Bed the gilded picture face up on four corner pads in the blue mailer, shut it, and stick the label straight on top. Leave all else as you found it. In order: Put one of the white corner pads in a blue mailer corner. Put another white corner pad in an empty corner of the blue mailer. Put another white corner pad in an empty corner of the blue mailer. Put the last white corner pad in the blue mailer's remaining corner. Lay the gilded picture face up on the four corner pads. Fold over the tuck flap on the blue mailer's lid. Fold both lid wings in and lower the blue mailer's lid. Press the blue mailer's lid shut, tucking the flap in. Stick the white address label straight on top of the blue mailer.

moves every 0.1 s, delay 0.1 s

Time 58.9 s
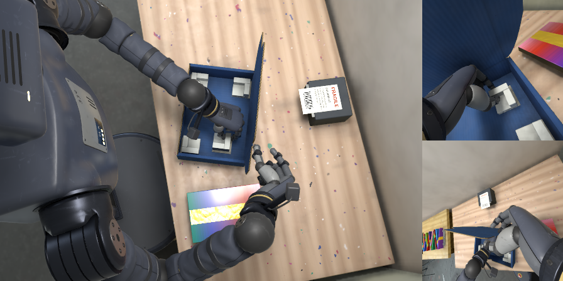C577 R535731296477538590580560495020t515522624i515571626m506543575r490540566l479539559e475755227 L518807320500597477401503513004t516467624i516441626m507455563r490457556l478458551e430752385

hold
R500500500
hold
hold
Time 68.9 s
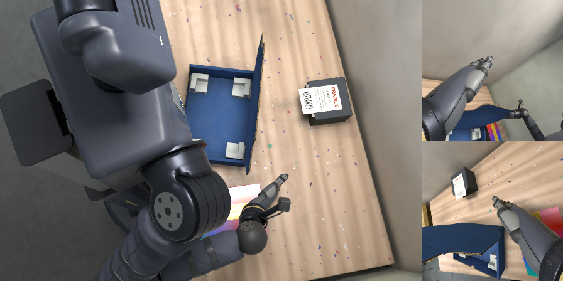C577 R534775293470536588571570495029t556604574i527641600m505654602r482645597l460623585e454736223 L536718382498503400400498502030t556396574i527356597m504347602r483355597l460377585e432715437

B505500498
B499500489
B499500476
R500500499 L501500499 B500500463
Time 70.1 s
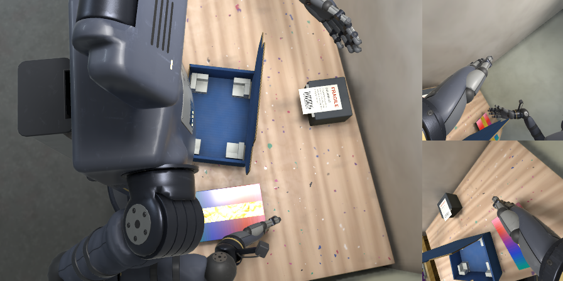C577 R528775269504537593565570470029t556604574i527641600m505654602r482645597l460623585e429735232 L560718352463503407407499537030t555396574i527356597m504347602r483355597l460377585e484716439

B501500426
B501500431
B501500437
B501500446
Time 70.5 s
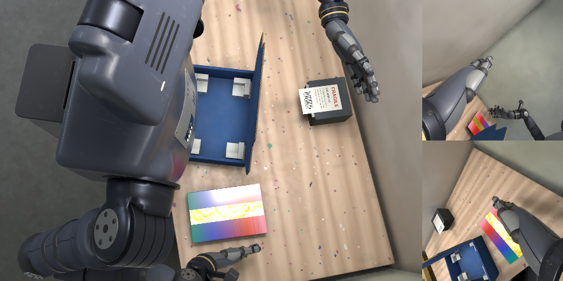C577 R518775255524536590556570456029t556604574i527641600m505654602r482645597l460623585e413735242 L568718329443503418418498557030t555396574i527356597m504347602r483355597l460377585e513716431

L500500501 B501500455
B501500466
B501500478
L500500501 B500500490
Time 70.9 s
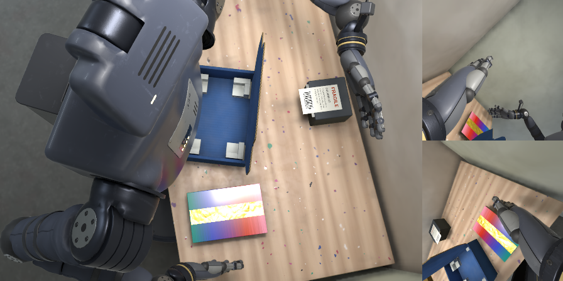C577 R510775248536536586550570449029t556604574i527641600m505654602r482645597l460623585e404735249 L570718314432503427427498568030t555396574i527356597m504347602r483355597l460377585e530716423

R501500501500499500500 L500500502
B500500499
B500500497
B500500495
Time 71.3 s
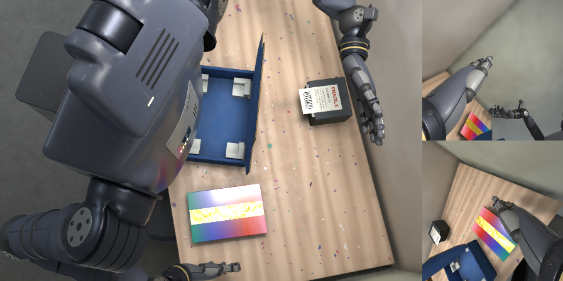C577 R509775248537536585549570448029t556604574i527641600m505654602r482645597l460623585e404735250 L570718312431503428428498569030t555396574i527356597m504347602r483355597l460377585e532715422

B500500493
B500500492
B500500490
B500500489
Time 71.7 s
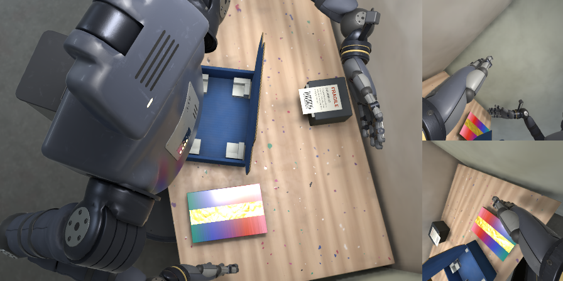C577 R508775247539536585548570448029t556604574i527641600m505654602r482645597l460623585e402735251 L570718310429503429429498570030t555396574i527356597m504347602r483355597l460377585e534715421

B501500488
B501500487
B500500486
B500500485
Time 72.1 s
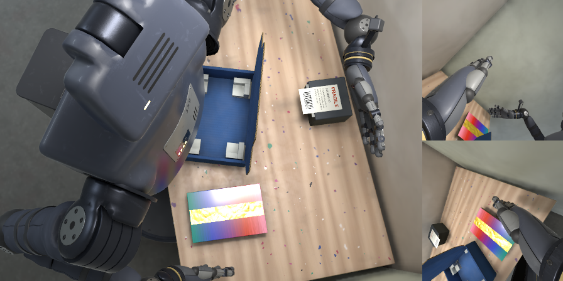C577 R506775245542536583546570446029t556604574i527641600m505654602r482645597l460623585e401735253 L570718306427503432432498573030t555396574i527356597m504347602r483355597l460377585e538715418

B500500484
B500500484
B500500483
B500500483
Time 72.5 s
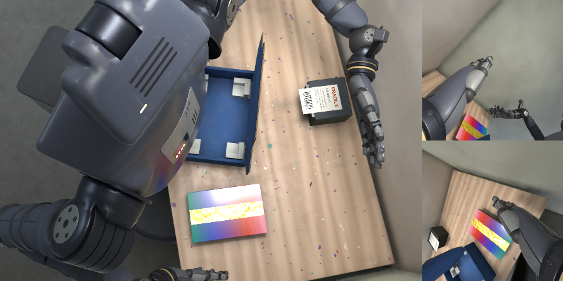C577 R503775243546536581544570444029t556604574i527641600m505654602r482645597l460623585e398735256 L570718301424503435435498576030t555396574i527356597m504347602r483355597l460377585e543715414

B500500482
B501500482
B501500482
B500500482
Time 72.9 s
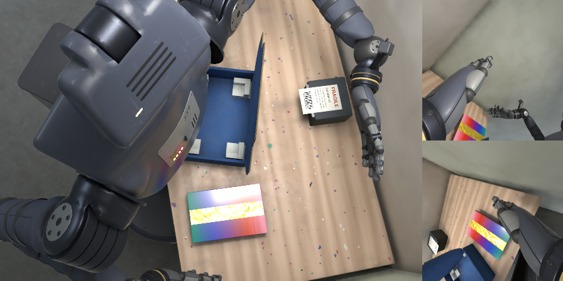C577 R499775241550536579541570441029t556604574i527641600m505654602r482645597l460623585e395735260 L570718296421503439439498579030t555396574i527356597m504347602r483355597l460377585e549715410

B500500483
B500500483
B500500483
B500500484
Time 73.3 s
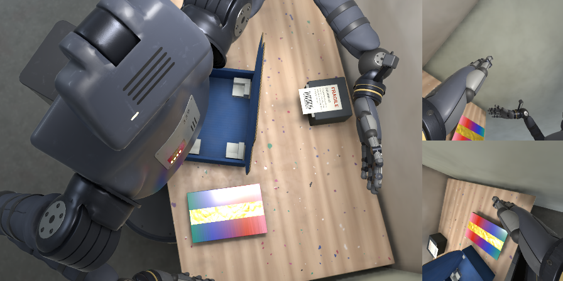C577 R496775239554536576538570439029t556604574i527641600m505654602r482645597l460623585e393735263 L569718290418503443443498582030t555396574i527356597m504347602r483355597l460377585e554715405

B501500485
B501500486
B500500487
B500500488
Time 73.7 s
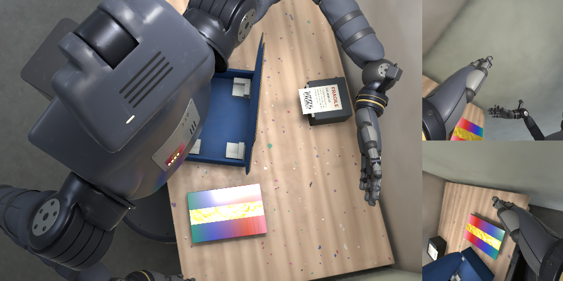C577 R493775238557536573535570438029t556604574i527641600m505654602r482645597l460623585e391735266 L568718285415503447447498585030t555396574i527356597m504347602r483355597l460377585e558715401

B500500489
B500500490
B500500492
B500500493
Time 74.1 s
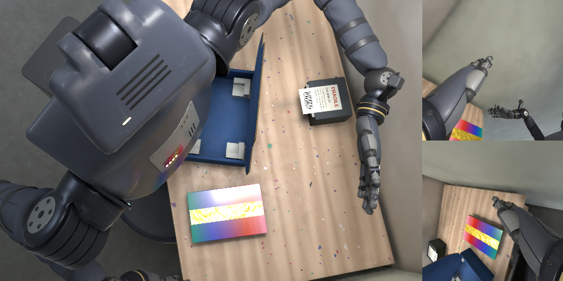C577 R490775237560536571533570437029t556604574i527641600m505654602r482645597l460623585e390735269 L567718282413503450450498587030t555396574i527356597m504347602r483355597l460377585e561715398

B500500495
B500500496
hold
hold
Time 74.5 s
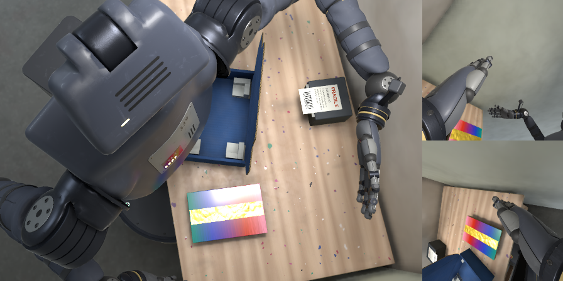C577 R489775237561536570532570436029t556604574i527642600m505654602r482645597l460623585e389735270 L567718280412503452452498588030t555396574i527356597m504347602r483355597l460377585e563715396

hold
hold
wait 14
B498500499
B491500494
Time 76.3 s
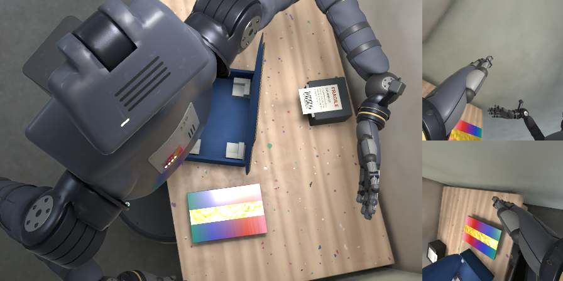C577 R489775237561536570532570436029t556604574i527642599m505654602r482645597l460623585e389735270 L567718280412503452452498588030t555396574i527356597m504347602r483355597l460377585e563715396

B479500486
B465501476
B453501469
B445502464
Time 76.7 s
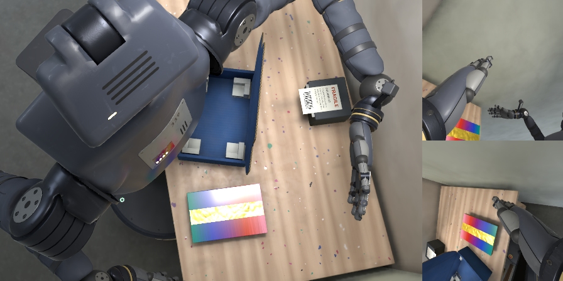C577 R481776240563537568529570435029t556604574i527642599m505654602r482645597l460623585e381735278 L560718280411502455455498589030t555396574i527356597m504347602r483355597l460377585e559715397

R497499502i500502497 B439502461
L500500500 B437502459
B439502461
B444502463
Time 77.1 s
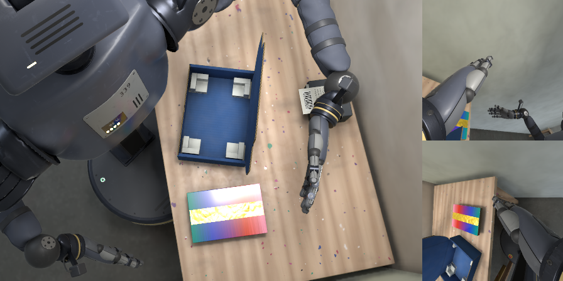C577 R452775255571536560522570432029t556604574i527642600m505654602r482645597l460623585e358735304 L535718286406503466466498594030t555396574i527356597m504347602r483355597l460377585e549716402

B452502468
B462501476
B474501485
L504502498 B488500493
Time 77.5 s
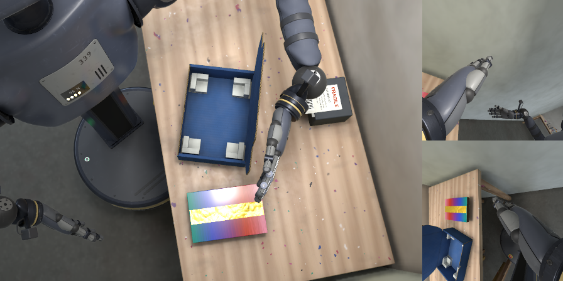C577 R429775270577536553515570430029t556604574i526641600m505654602r482645597l460623585e342735327 L515717293403503475475499597030t555396574i527356597m504347602r483355597l460377585e541716406

hold
R503501497
hold
hold
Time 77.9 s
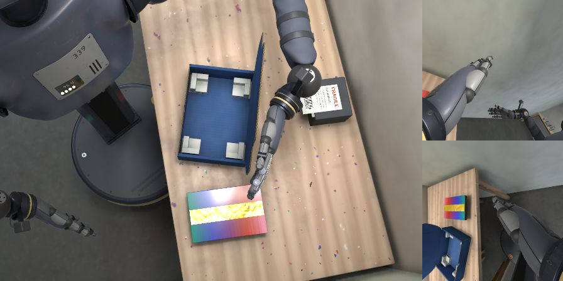C577 R427775272577536552514570430029t556604574i526641600m505654602r482645597l460623585e340735331 L514718294403503476476498597030t555396574i527356597m504347602r483355597l460377585e540716407

hold
R506490493507501502500 L504509495508498499500e502501496
R514480484514502505500 L510519486516496499500e506497492
R519475478517503506500 L513524482519495499500
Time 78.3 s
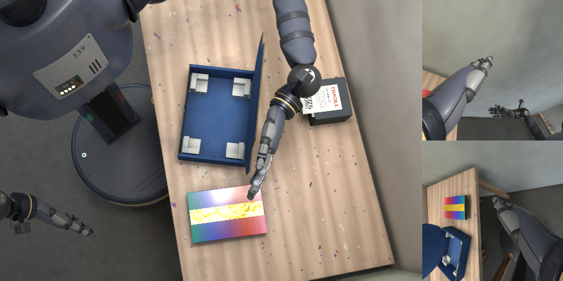C577 R428774272577535553513573433029t556604574i526641600m505654602r482645597l460623585e340737328 L514719293403504475475494597030t555396574i527356597m504347602r483355597l460377585e540716406

R520475478517504506500 L512525483519495498500
R522474480516504507500 L509525485519495498500
R525472480515504508500 L507524487519495498500
R531472479514505509500 L507525487518495498500
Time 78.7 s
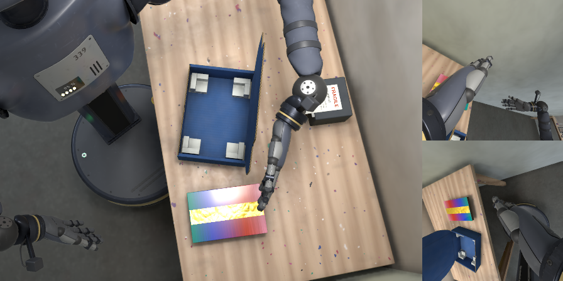C577 R437763262577529557502588452029t556604574i526641600m505654602r482645597l460623585e346747306 L519730286405514471468468589030t555396574i527356597m504347602r483355597l460377585e545712401

R537474478513506509500e531507430 L508526486518495498500
R543480481512507509500e527497428 L508527486519495498500
R547486485510508510500e531492436 L507526486519495498500
R549495492507510510500e538495454 L505525487519495498500
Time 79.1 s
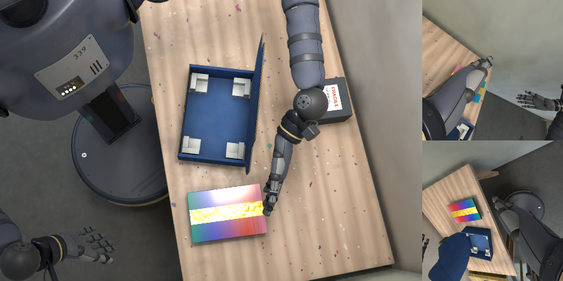C577 R452752254578528555486595471029t556604574i526641600m505654602r482645597l460623585e359751277 L522742280408524470461446575030t555396574i527356597m504347602r483355597l460377585e549711393

R550504499504511509500e545501474 L505526488519495498500
R550513507502511508500 L506527488519495498500
R548519511499512508500 L507526487519495498500
R545524514497513508500 L507526487519495498500
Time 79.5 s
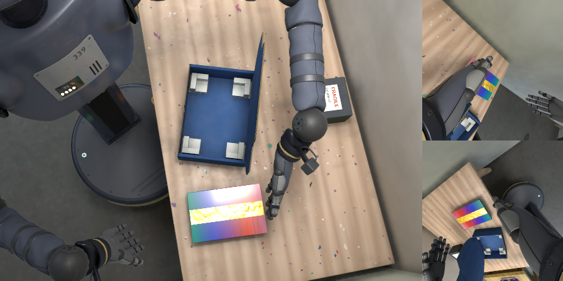C577 R473754252581535546470594482029t556604574i526641600m505654602r482645597l460623585e378750264 L525754274411535472455429554030t555396574i527356597m504347602r483355597l460377585e551712382

R542526516495514507500 L506526487519495498500
R538527517493515506500 L505526487519495498500
R534527517491515505500 L505527488519495497500
R528529515490515503500 L505528490518495497500
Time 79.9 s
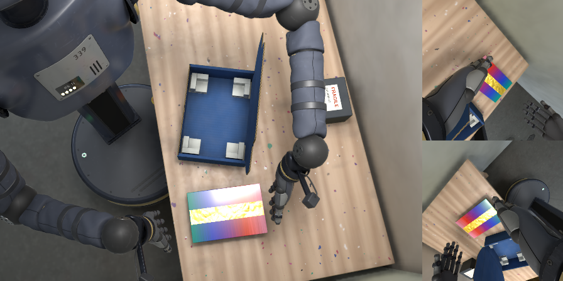C577 R492765258584547526456588483029t556604574i526641600m505654602r482645597l460623585e394754270 L528766269414545477450418529030t555396574i527356597m504347602r483355597l460377585e551713368

R521529512491514502500e515506528 L504526492517496498500
R511519507494509502500e509504520 L501516496511497499500
hold
L500500500
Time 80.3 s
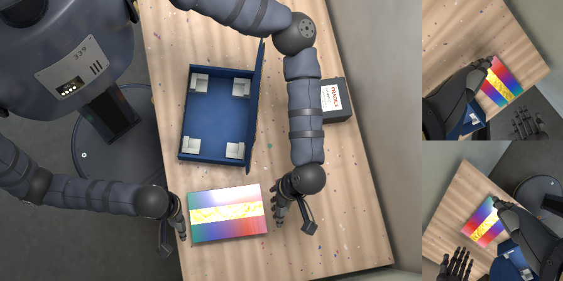C577 R502776262585552505449584481029t556604574i526641600m505654602r482645597l460623585e401756280 L529776265416552483447416506030t555396574i527356597m504347602r483355597l460377585e549715355

hold
L500500500
hold
hold
R500499499
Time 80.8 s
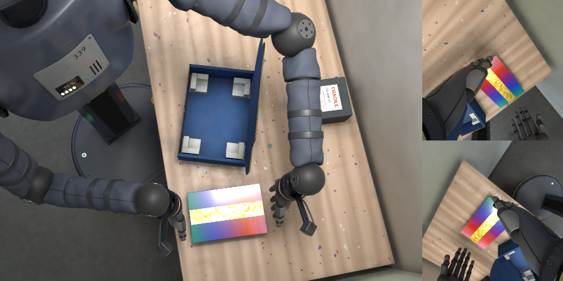C577 R502776262585553504449584481029t556604574i526641600m505654602r482645597l460623585e401756280 L529776266416552483446416506030t555396574i527356597m504347602r483355597l460377585e549715355

hold
hold
hold
R502508500 L499508499
R503517500 L498516498
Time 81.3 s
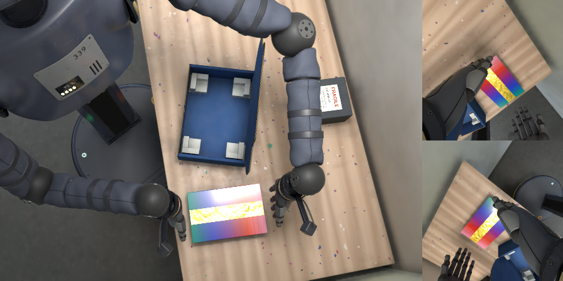C577 R502776262585553504449584481029t556604574i526641600m505654602r482645597l460623585e401756280 L529776266416552483446416506030t555396574i527356597m504347602r483355597l460377585e549715355

R503521500 L498520498
R503520500500501499500 L498520499
R502520501 L498520499
R501518501 L498519500501500500500e496504494
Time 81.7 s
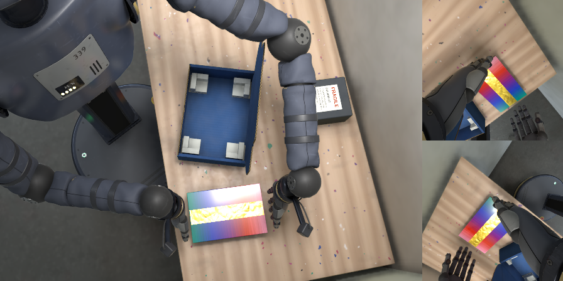C577 R503784261585552504449584481029t556604574i526642600m505654602r482645597l460623585e400757281 L529784265416552483446416506030t555396574i527356597m504347602r483355597l460377585e546718353

R504511501 L496512499
R506504501 L494503499
R506499500500500499500 L494500500500500501500
R505498501500500497500i500502498 L496499500499500502500
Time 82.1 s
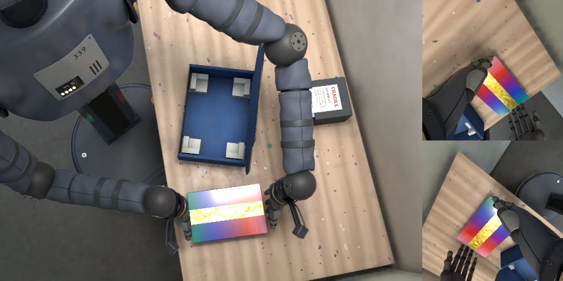C577 R505789262585552503450584481029t556604574i526642599m505654602r482645597l460623585e401757283 L527789264416552483447416505030t555396574i527356597m504347602r483355597l460377585e545719352

R504498501501500497500i500502498 L497498499499500503500
R504498501501500496500i500501498r500499501 L496498499500500504500r500501502
R505497501501500496500i500501499r500499502e497500498 L495498499500500504500m501501502r500501502
R505497501500500496500i500500499m500498502r500499502 L493498499499500504500
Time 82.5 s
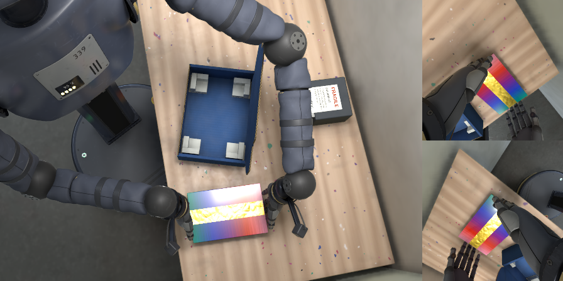C577 R506789262587549504452586482032t556604574i527645595m505655600r482646595l460623585e401757283 L526788264415549483449414506031t555396574i527355595m504345600r483354595l460377585e545720352

R505498501500499496500i500499500m500497503 Li500503503
R504498501m500496505r500497504 Lm501504505
R504496501i501497502m500496505r500495506 L495497499500501503500m501505506r499503504
R504492501i501498501 L495493499i499504504r499504505
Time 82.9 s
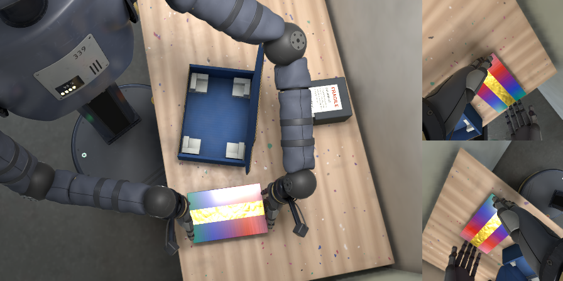C577 R506788262588548504453587482033t556604574i527646594m504656598r482648594l460623585e400757282 L526788264414548482450413506032t555396574i527354594m504344598r483352594l460377585e545720352

R504486501i501498501m500495506r500495506 L495487499i499504504m501506507
R503481499i500500498m500494507r500494506 L493482498i499502503
R496475491501496497500i500502496r501494507 L486477492499496502500i500499500m501507508
R489471482501491497500i500503494m500493508 L478473487499491502500i500499499m501508508r500505506
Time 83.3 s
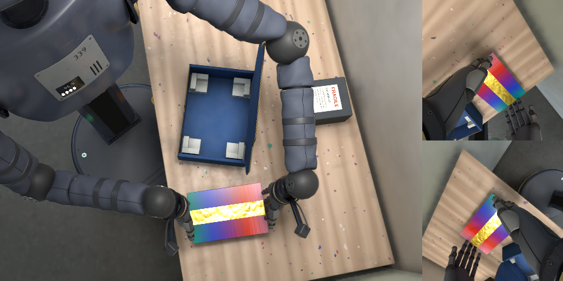C577 R506784262588548504454587481031t556604574i527642599m504656599r482648594l460623585e401757282 L526783264414548483451413506031t555396574i526358598m504343598r482352594l460377585e546718353

R482470480500489497500i500504493m500492509r501493508e485494473 L471471487500489503500m501508509r500506507
R479471484500489497500i500505492r501492509 L467472491500489503500m501509509
R476473494501489497500i500505491m500491510 L464473499499490503500m501507508r499507507
R475474503501489497500i500505491r501492509 L463475508498490503500m501508509r499508508
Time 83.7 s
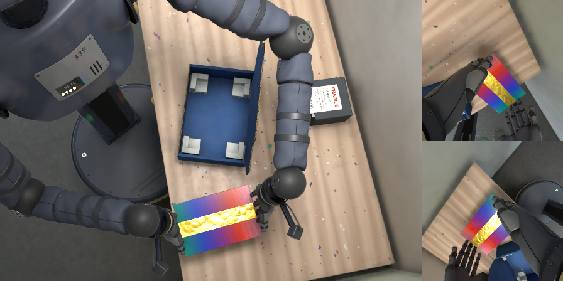C577 R498773254586548516456587475031t556604574i527644597m504655599r482647595l460623585e395754272 L517773260418548470450413498031t555396574i526357597m504344599r482353594l460377585e548716354

R477478513501488497500i500505492m500491510r500491509 L463479518499489503500r500509509
R479482521501488497500i500501499r500491509 L464483526499489503500m501508509e504497524
R482487527501489497500i500499501m500491510 L467487531498489503500m501509510e504497529
R487491532501489497500r501491509 L471491535498489504500
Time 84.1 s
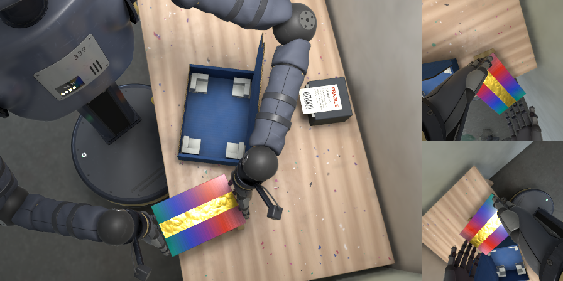C577 R486764258582548530461586469032t556604574i527647592m504654601r482646596l460623585e387753268 L505764267424549458450414490030t555396574i526357597m504345600r482354595l460377585e550714362

R493495537502488497500i500498502 L477495539498490504500m501510510r500509509
R498497537502489497500i500497503m500491509e493502507 L483497538498491504500m501510511
R501498526502493496500i500498503r500491509e496501505 L488498523498494504500
Rr500491510 L491498506
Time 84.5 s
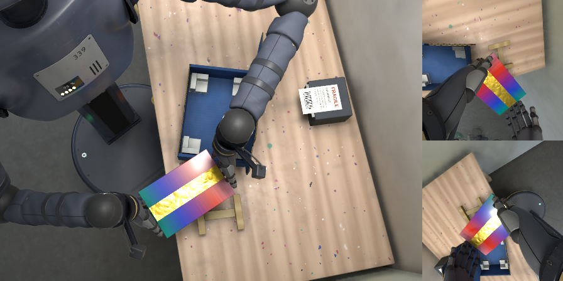C577 R481762271576549542466586463031t556604574i527645595m504654601r483645597l460623585e383753269 L498763283431549446452414483030t555396574i526357597m504346601r482355596l460377585e551713377

Lm501510511r499508509
Rm501491509 Lm501510510
Lm501511511
Rr501491509 L494497498r500510510
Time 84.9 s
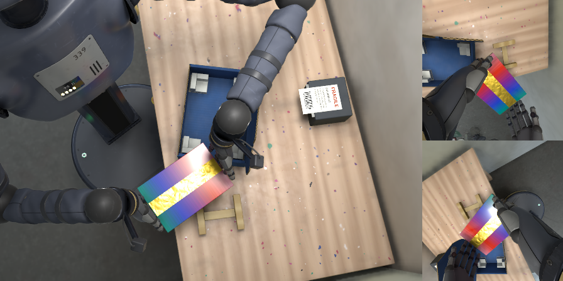C577 R481762273576549544467586462030t556604574i527644597m504654601r482645597l460623585e382753269 L497763285432549445453414482030t555396574i526357597m504345601r482354596l460377585e551713380

hold
Rm501490509 Lr500510510 B500500501
B499500503
B497500506
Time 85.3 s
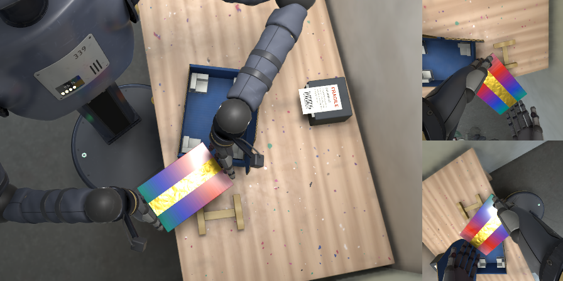C577 R481762273575549544467586462030t556604574i527644597m505654601r483645597l460623585e382753269 L498762286432549445453414482030t555396574i526357597m504346601r482355597l460377585e551712380

Ri500501499m500489510r500491510 Lm502511511 B496500509
B495500511
Rm500489511 Li500500501 B495500513
Ri500499501r500489510 B494500514
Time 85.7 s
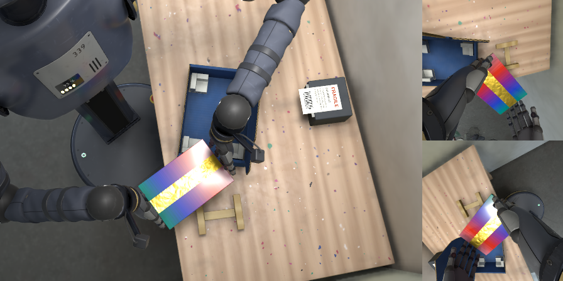C577 R481762276574549546468586461030t556604574i527645596m505653601r482645597l460623585e383753269 L498762288434549444453414480030t555396574i526357597m504346602r482355597l460377585e549712384

Rm500490511r501488511 Li501500500 B493500516
Rm500489511r501489510 Lr500509510 B492500516
Rm500490510r500491508 B492500517
Rm500491509 Li500500499 B493500517
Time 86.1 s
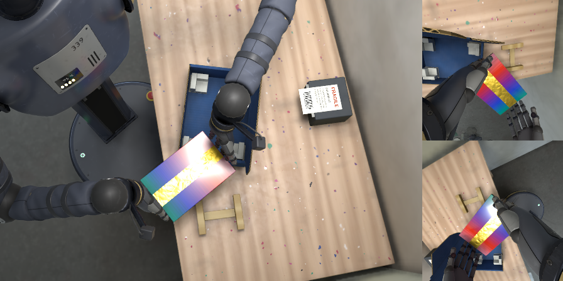C577 R483763281572549549469586459030t556604574i527644597m504653603r483644598l460623585e385753270 L499763294436549441454414478030t555396574i527357597m505346601r482355597l460377585e545712392

Rm500492509 Lm501512511 B493500517
Rr500491509 Lr500510510 B493500516
Rr500491509 Lr500511510 B493500515
Rm500492508r501490510 B494500514
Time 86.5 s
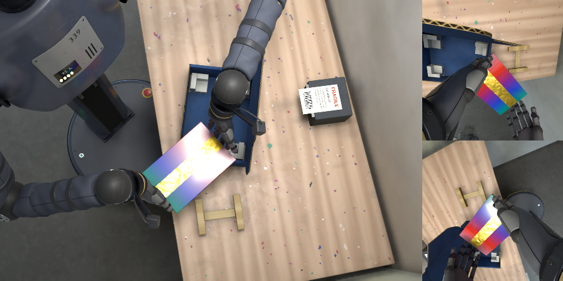C577 R484762286570549553471586458030t556604574i527644597m504654602r482645597l460623585e387753271 L500763300439549438455414476029t555396574i527357597m505347602r482355598l460377585e541712400

Lr500508508 B495500512
Lm501511510 B496500509
Rm500491510 B497500507
Rm500490510r501489511 Lm501511511r500508508 B498500505
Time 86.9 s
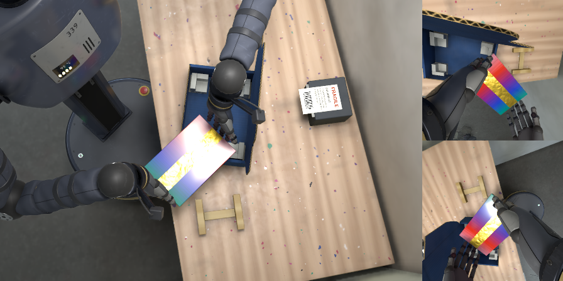C577 R485762290568549555473586457030t556604574i527644597m504654601r482645596l460623585e388753271 L500762305442549436456414474029t555396574i527357596m505348602r482356598l460377585e538712406

Lr500508507
Rr501489512 Lr500507507 B499500501
Lm501511511 B499500502
Rr500489511 B498500504
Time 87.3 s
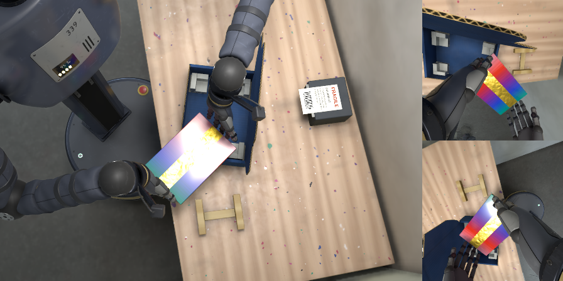C577 R485762291567549556473586456030t556604574i527644597m504654602r482645597l460623585e388753271 L500763306442549435456414474029t555396574i527357596m505347602r483355598l460377585e537712408

Rr500490510 B497500506
Rm501491509r500489510 B496500508
Rm501491509r501490510 B496500510
B495500512
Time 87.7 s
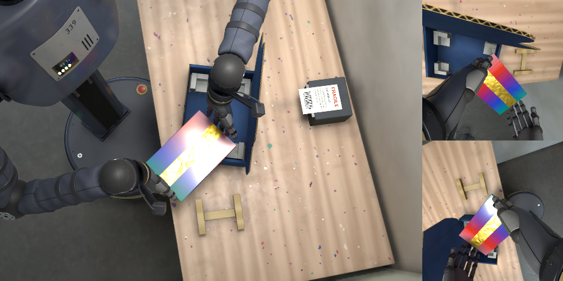C577 R485762293566549557474586456030t556604574i527644597m504653602r482645598l460623585e389753272 L500763308443549434457414473030t555396574i527357596m505346601r482355597l460377585e535712411

Lr500509509 B494500513
B494500514
Rr500490509 Lm500512512 B493500515
B493500516
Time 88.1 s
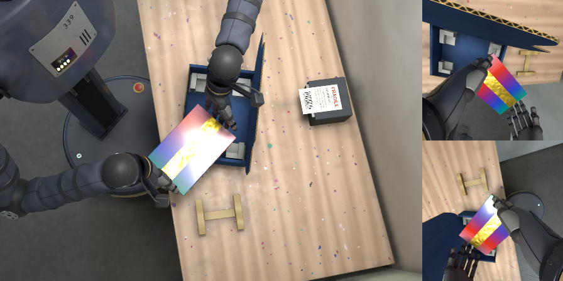C577 R486762297564549559476586455030t556604574i527644597m505653602r483645598l460623585e390753272 L500762313446549432458414472030t555396574i527357596m505346602r482355597l460377585e531712417

B493500517
B492500517
Rr500490510 B492500517
B492500518
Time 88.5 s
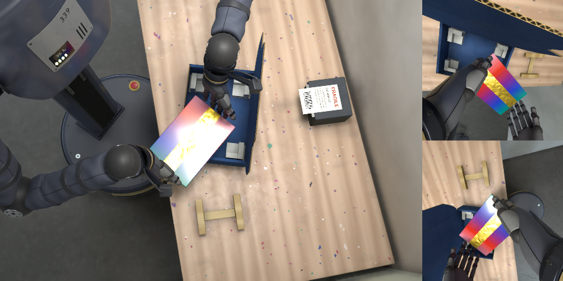C577 R486763303561549562478586454030t556604574i527644597m505653602r483645597l460623585e392753273 L499763320449549429459414469030t555396574i527357596m504347602r482355597l460377585e526712424

Lr500508508 B492500518
Rm500491509 B492500517
B493500516
Rr500490510 Lm501512511 B493500516
